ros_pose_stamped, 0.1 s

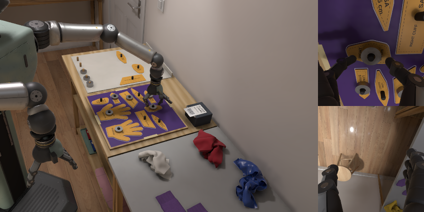R 491 -301 339, 0 0 -100, 50 87 0, 126, tips 0 -75 145, 23 74 147, 0 74 147, -23 74 147. L 580 537 49, 0 0 -100, -78 -63 0, 56, tips 0 37 145, 23 -103 129, 0 -36 146, -23 -100 131. Base. Camera 973 -829 1197, -20 75 -63, 94 33 10
right_pose: {position: {x: 0.4912, y: -0.3009, z: 0.3385}, orientation: {x: -0.258, y: -0.966, z: 0.001, w: 0.002}}
right_gripper: {position: 0.1261}
right_thumb: {thumb_x: 0.0000, thumb_y: -0.0753, thumb_z: 0.1451}
right_index: {index_x: 0.0230, index_y: 0.0736, index_z: 0.1467}
right_middle: {middle_x: 0.0000, middle_y: 0.0736, middle_z: 0.1467}
right_ring: {ring_x: -0.0230, ring_y: 0.0736, ring_z: 0.1467}
left_pose: {position: {x: 0.5800, y: 0.5369, z: 0.0487}, orientation: {x: -0.902, y: 0.431, z: -0.001, w: 0.001}}
left_gripper: {position: 0.0560}
left_thumb: {thumb_x: 0.0000, thumb_y: 0.0374, thumb_z: 0.1448}
left_index: {index_x: 0.0230, index_y: -0.1026, index_z: 0.1292}
left_middle: {middle_x: 0.0000, middle_y: -0.0362, middle_z: 0.1464}
left_ring: {ring_x: -0.0230, ring_y: -0.1005, ring_z: 0.1311}
base: {forward: 0.0000, left: 0.0000, turn_left: 0.000}

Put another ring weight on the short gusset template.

right_pose: {position: {x: 0.4910, y: -0.3012, z: 0.3385}, orientation: {x: -0.258, y: -0.966, z: 0.001, w: 0.001}}
left_pose: {position: {x: 0.5590, y: 0.5430, z: 0.0716}, orientation: {x: -0.902, y: 0.431, z: 0.000, w: 0.000}}
left_gripper: {position: 0.0614}
left_thumb: {thumb_x: 0.0000, thumb_y: 0.0406, thumb_z: 0.1448}
left_index: {index_x: 0.0230, index_y: -0.1018, index_z: 0.1301}
left_middle: {middle_x: 0.0000, middle_y: -0.0389, middle_z: 0.1464}
left_ring: {ring_x: -0.0230, ring_y: -0.1037, ring_z: 0.1279}
